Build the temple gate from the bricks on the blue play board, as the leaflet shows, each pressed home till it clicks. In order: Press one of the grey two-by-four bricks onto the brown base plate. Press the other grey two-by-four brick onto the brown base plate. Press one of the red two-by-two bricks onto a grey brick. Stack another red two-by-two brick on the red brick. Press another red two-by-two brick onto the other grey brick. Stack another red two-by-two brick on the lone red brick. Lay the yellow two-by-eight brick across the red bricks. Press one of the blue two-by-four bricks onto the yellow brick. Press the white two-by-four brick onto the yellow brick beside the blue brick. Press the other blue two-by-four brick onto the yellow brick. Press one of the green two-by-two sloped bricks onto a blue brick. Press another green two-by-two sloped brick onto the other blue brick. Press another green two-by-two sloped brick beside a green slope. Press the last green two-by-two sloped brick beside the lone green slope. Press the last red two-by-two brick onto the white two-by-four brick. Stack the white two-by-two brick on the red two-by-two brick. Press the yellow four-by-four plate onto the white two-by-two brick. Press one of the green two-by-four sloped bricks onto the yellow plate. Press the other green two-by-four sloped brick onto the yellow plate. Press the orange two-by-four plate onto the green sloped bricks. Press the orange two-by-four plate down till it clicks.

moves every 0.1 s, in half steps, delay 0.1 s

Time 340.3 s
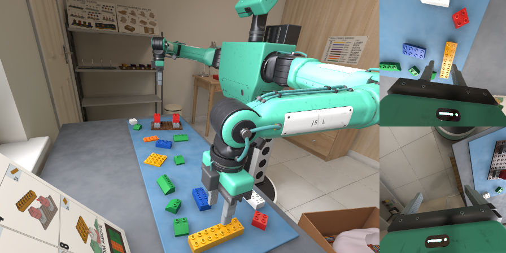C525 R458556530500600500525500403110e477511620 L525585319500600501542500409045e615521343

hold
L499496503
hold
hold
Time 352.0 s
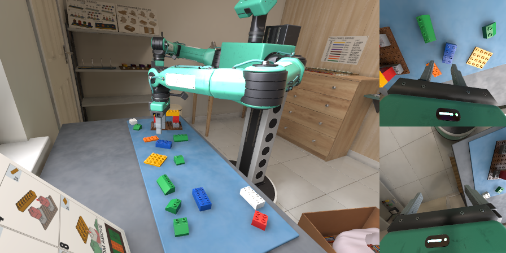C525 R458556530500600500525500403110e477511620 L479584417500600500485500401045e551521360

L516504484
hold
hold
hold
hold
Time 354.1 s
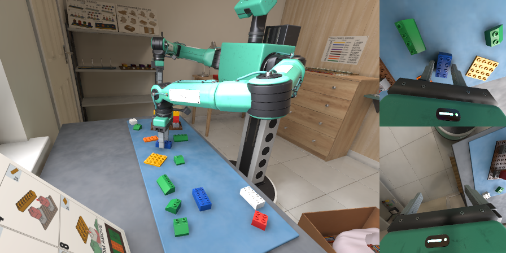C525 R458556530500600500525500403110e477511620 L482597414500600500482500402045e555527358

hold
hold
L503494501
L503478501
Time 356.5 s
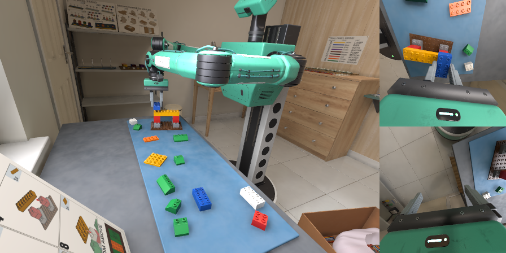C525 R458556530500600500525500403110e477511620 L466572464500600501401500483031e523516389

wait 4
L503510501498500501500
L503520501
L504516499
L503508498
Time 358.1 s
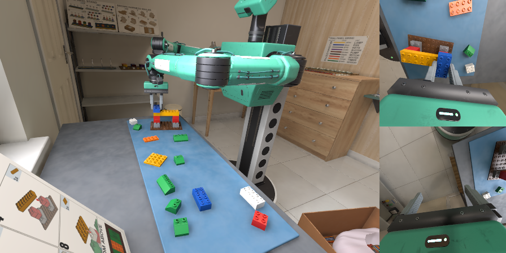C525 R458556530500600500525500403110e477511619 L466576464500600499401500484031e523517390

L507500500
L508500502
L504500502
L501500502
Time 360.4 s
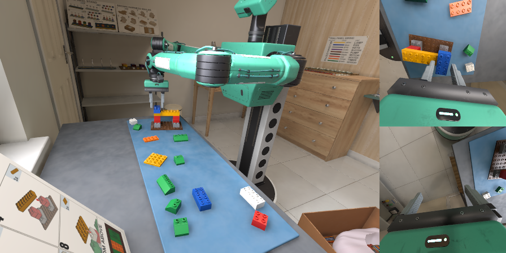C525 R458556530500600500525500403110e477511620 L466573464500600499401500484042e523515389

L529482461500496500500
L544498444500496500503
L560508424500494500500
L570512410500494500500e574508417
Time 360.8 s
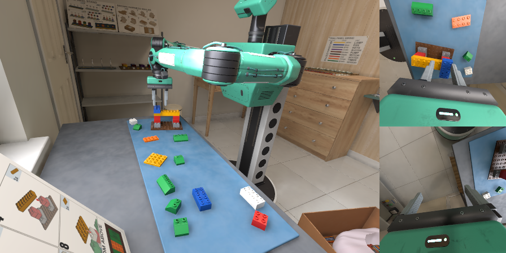C525 R458556530500600500525500403110e477511619 L472569456500600499402499481045e529513381

L574512405502494499500e584508417
L575514407502492499500e590506423
L575516407499492498500
L574512405499492498500
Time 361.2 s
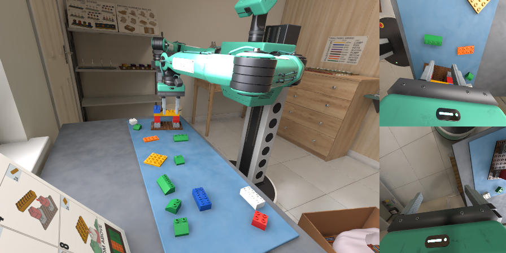C525 R458556530500600500525500403110e477510620 L488572435499600500403499476045e548515363

L576514404500492500500
L576514404500494500500
L574512405501494497500e612504459
L572512406501492497500e614502465
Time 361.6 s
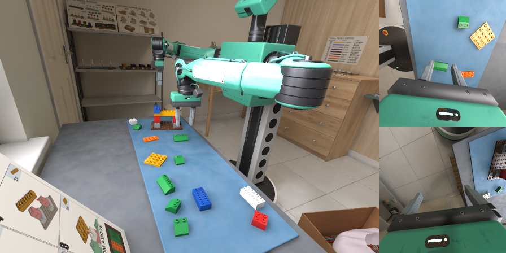C525 R458556530500600500525500403110e477511620 L504575414499600500404499471045e572518349

L572512406500492500500e619506473
L574514405500492500500e620506482
L576516404499492498500e617506492
L574514405499494498500
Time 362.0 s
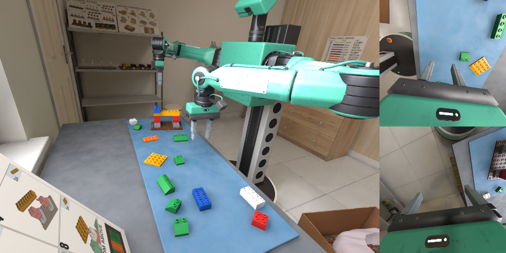C525 R458556530500600500525500403110e477511620 L520578392499600500406500465045e600518343

L573512408500494500500
L572512406500492500500
L572512406500492500500
L572514406499492498500
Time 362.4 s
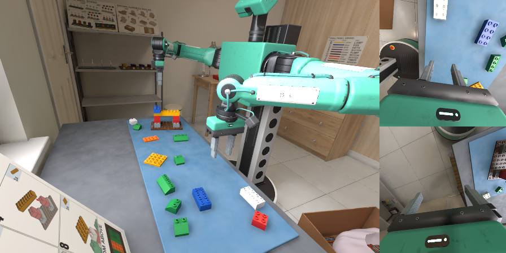C525 R458556530500600500525500403110e477510620 L536582371500600501408500460045e626519344

L568512414497494499500
L558510425498494501500
L546506443500494500500
L531504463
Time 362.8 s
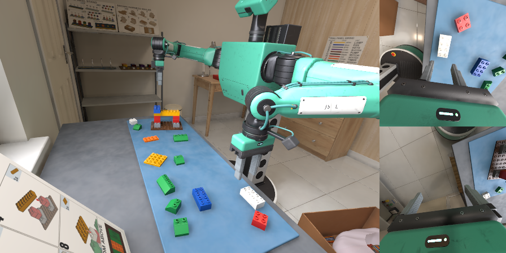C525 R458556530500600500525500403110e477510620 L550585351500600500411500455045e644519350

L514502481
hold
hold
hold
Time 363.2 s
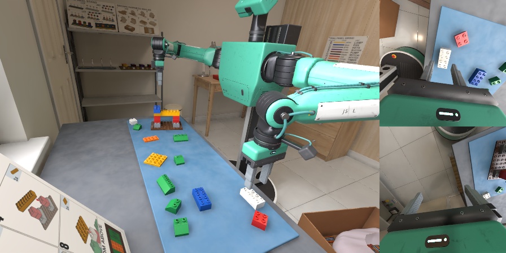C525 R458556530500600500525500403110e477510619 L554586346500600501411500454045e647519351

hold
hold
L501498504
hold
hold
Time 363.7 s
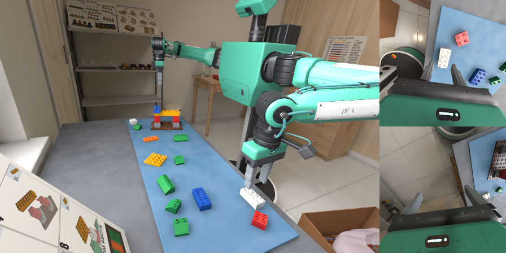C525 R458556530500600500525500403110e477510619 L554586346500600500411500454045e647519351

hold
L500510500
L499522498
L499534498
L501542497
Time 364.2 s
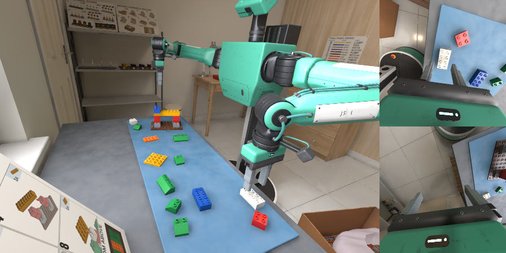C525 R458556530500600500525500403110e477510619 L554588346500600500411500454045e646519351

L502538499
L503528501
L501512502
L501502502498500501474
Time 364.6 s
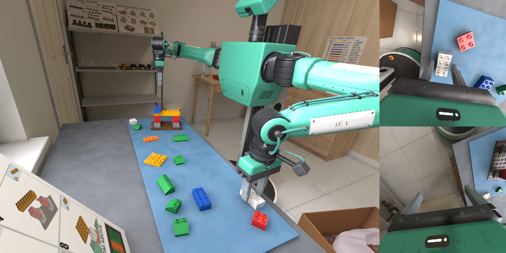C525 R458556530500600500525500403110e477510619 L553597346500600501411500454045e645520350

hold
hold
hold
L501494502
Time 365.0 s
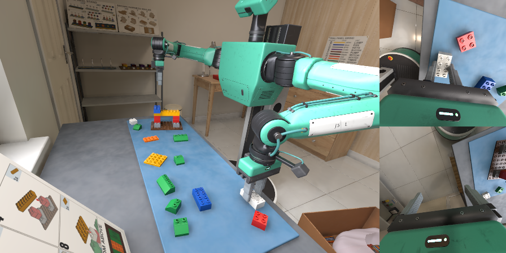C525 R458556530500600500525500403110e477510620 L553597346500600500411500454031e645520350

L501478502
L499460503
L496450508500498500500
L491450518500494500500
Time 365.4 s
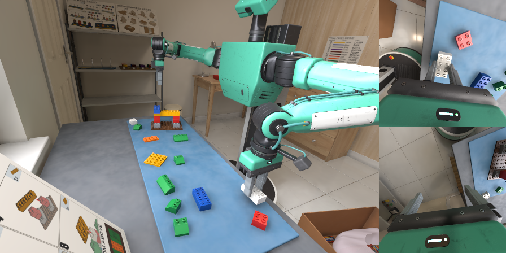C525 R458556530500600500525500403110e477510619 L553592346500600500411499454031e646519350

L476462540500488500500
L462476562502482499500
L449480582502476499500
Re500500500 L440480598500470500500e420498477
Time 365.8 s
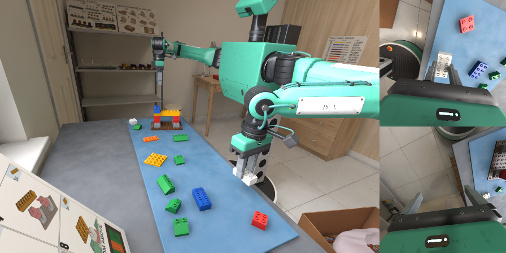C525 R458556530500600500525500403110e477510619 L547584356500600500417500444031e641519349

L436480605500468500500e404494475
L434480606500470500500e395496479
L437482607500470500500e386496484
L436480605500468500500
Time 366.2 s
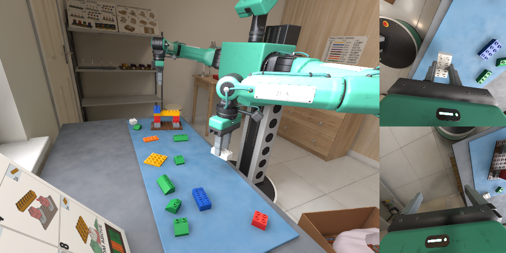C525 R458556530500600500525500403110e477511619 L532580380500600500432500426031e622519344

L436480605500468500500
L436480605500468500500
L436480605501468502500e371494519
L434480606501468502500e370488529
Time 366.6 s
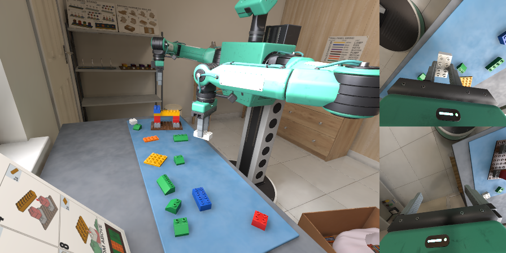C525 R458556530500600500525500403110e477511619 L518576403500600499452500412031e594518344

L436480605501468502500e371490540
L436480605500468500500e377490546
L436478605501468502500e380488558
L434480604501468502500e387488565
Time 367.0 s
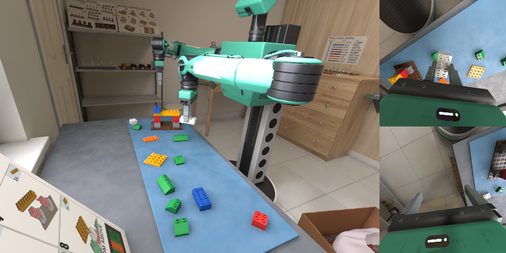C525 R458556530500600500525500403110e477510620 L503572427500600500475500403031e565516353

L436482603501468502500
L436478603501468502500
L439480600501468502500
L442482594501472502500e423488580
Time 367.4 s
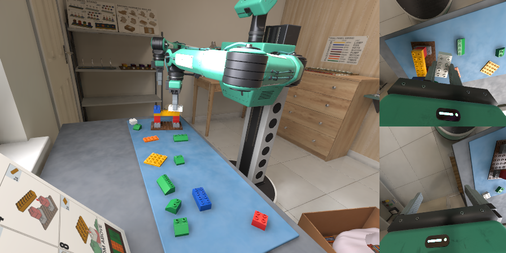C525 R458556530500600500525500403110e477511620 L489568451500600500500500400031e541513369

L454488572501478502500
L468494550501484502500
L484508527501490502500
L495520511
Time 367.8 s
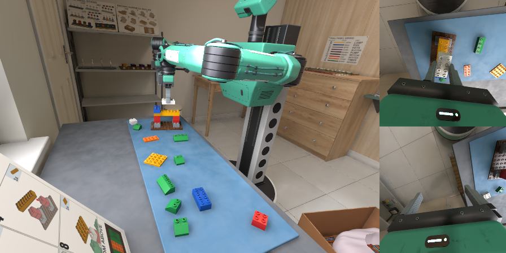C525 R458556530500600500525500403110e477511620 L479566466500600500516500401031e527511384

L500516500
L502504499
hold
hold
hold
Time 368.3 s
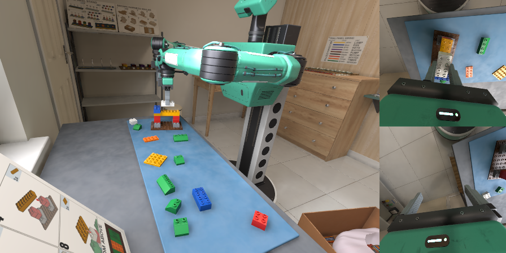C525 R458556530500600500525500403110e477511620 L479569466500600501516501401031e526513385

hold
L505498497
hold
hold
L502498499
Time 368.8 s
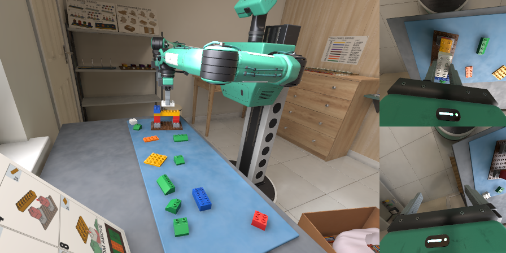C525 R458556530500600500525500403110e477511620 L479569466500600501516501401031e527513385

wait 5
L501508497
L498516497498500501500
L498520497
L499520498
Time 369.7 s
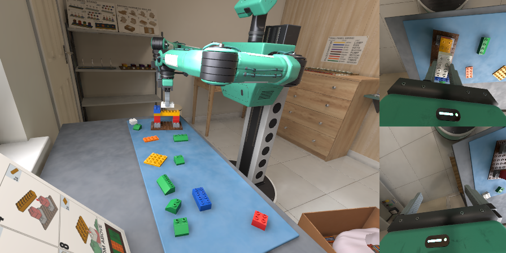C525 R458556530500600500525500403110e477511620 L478571466500600500516500401031e526514385

L502518499
L502514499
L502508499
L502504499
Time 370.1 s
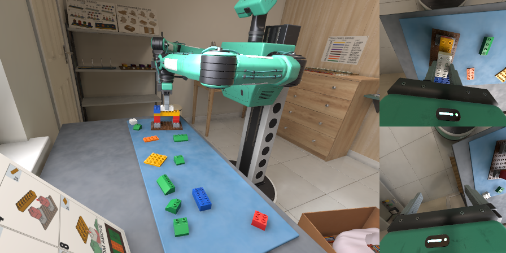C525 R458556530500600500525500403110e477511620 L478575466500600500516500401031e526516385

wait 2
L502500499
L499500498
L501500497
L504500495
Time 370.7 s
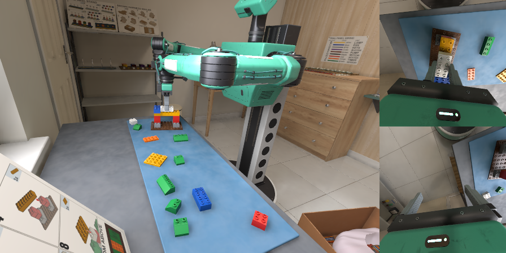C525 R458556530500600500525500403110e477511620 L478576466500600500516500401031e526517385

L506500498
L507500500
L504498502500500500500
L501498504
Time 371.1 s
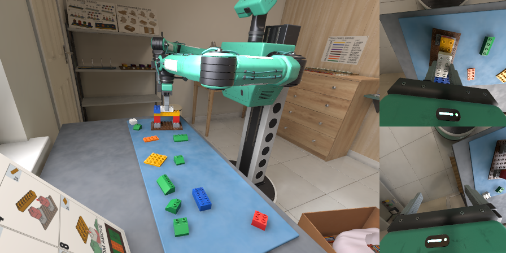C525 R458556530500600500525500403110e477511620 L478576465499600500517500401031e526517385

L499500503
L501500497
L502504496
L503506498
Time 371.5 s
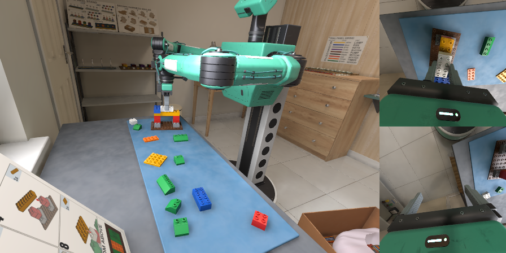C525 R458556530500600500525500403110e477511620 L478576466499600500517500401031e526517385

L503516498e500502500
L505526497
L505526497
hold
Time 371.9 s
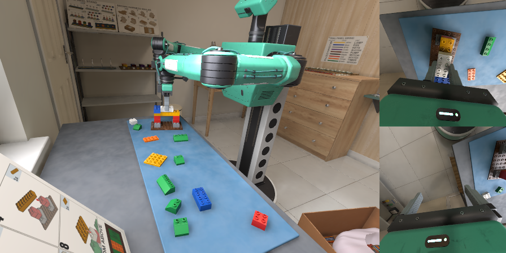C525 R458556530500600500525500403110e477511620 L478576466499600500516501401031e526516385

hold
L503510498500500500500
L503500498
hold
L504498499500500500511
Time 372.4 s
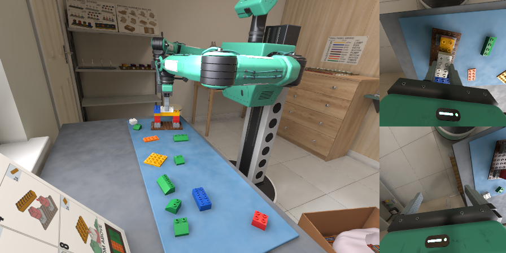C525 R458556530500600500525500403110e477511619 L478576466499600500516501401031e526516385

hold
L502498499
hold
L503496501
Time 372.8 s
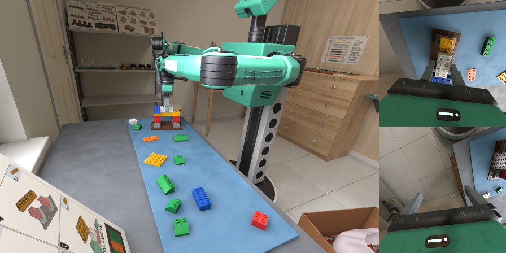C525 R458556530500600500525500403110e477511619 L478576466499600500517501401042e526516385

L503480501
L503462498
L504440492
L508428483
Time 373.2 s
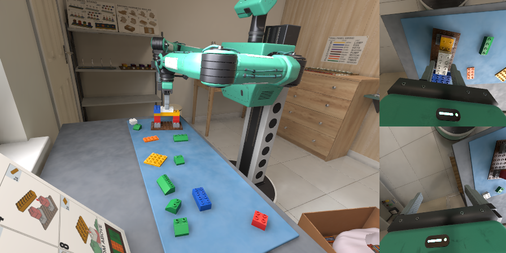C525 R458556530500600500525500403110e477511620 L478572466499600500516501401042e527514385

L513434465500498500500
L518454447500498500535
L525478426500496500500e547490447
L533500409e561500436
